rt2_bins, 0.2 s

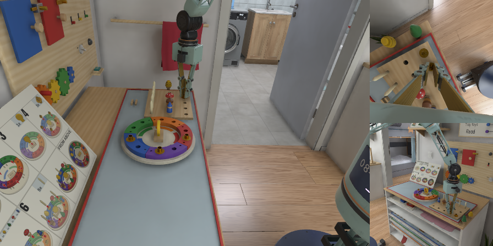R 584 -676 50, 0 0 -100, -82 57 0, 14. Base. Camera 669 435 557, -7 -85 -52, -100 5 6

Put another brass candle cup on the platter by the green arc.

0 128 129 137 128 128 128 244 128 128 128
